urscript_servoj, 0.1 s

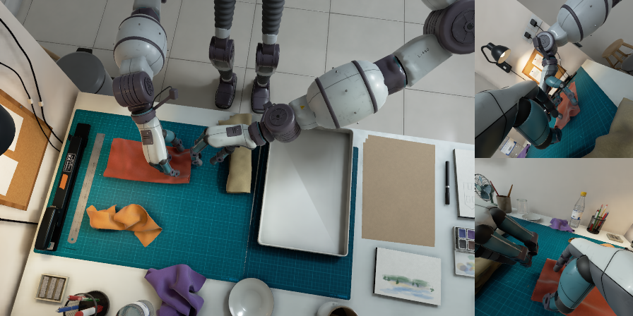R joints 19 12 -7 105 26 -65 15, 650 -134 25, 2 37 -93, 100 3 3, 35, tips 22 20 153, 21 96 155, 9 54 93. L joints 72 41 -94 98 -41 3 79, 643 -42 63, 41 -40 -82, -7 88 -47, 24, tips 21 -36 153, 30 -80 155, 6 -80 155. Torso joints 529. Base. Camera 924 78 1038, -29 -3 -96, -14 99 1
servoj([0.3389, 0.2101, -0.1213, 1.8272, 0.4514, -1.1320, 0.2539]) # right
rq_move(180) # right
set_thumb([0.022, 0.020, 0.153]) # right
set_index([0.021, 0.096, 0.155]) # right
set_middle([0.009, 0.054, 0.093]) # right
servoj([1.2551, 0.7226, -1.6449, 1.7073, -0.7163, 0.0490, 1.3712]) # left
rq_move(203) # left
set_thumb([0.021, -0.036, 0.153]) # left
set_index([0.030, -0.080, 0.155]) # left
set_middle([0.006, -0.080, 0.155]) # left
set_torso([0.529])
set_base([0.000, 0.000, 0.0000])

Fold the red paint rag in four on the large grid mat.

servoj([0.3401, 0.2095, -0.1218, 1.8237, 0.4512, -1.1278, 0.2520]) # right
rq_move(178) # right
set_thumb([0.021, 0.020, 0.153]) # right
set_index([0.021, 0.094, 0.155]) # right
servoj([1.2559, 0.7224, -1.6451, 1.7073, -0.7161, 0.0490, 1.3714]) # left
set_thumb([0.022, -0.036, 0.153]) # left
set_middle([0.006, -0.080, 0.154]) # left
set_base([0.000, 0.000, -0.0001])
